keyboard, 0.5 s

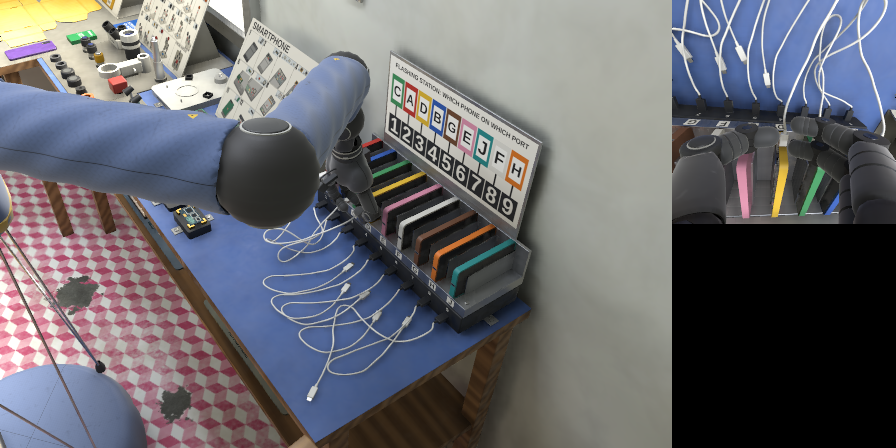R 52 870 1037, 11 97 19, -62 -8 78, 11, tips 0 -17 158, 15 17 160, -15 16 159. Base. Camera 1001, 1 66 75, 100 -1 0

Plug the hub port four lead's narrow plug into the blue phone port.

> a4 f30 s51 k8 q14 j3 z2 middle 0 1 1
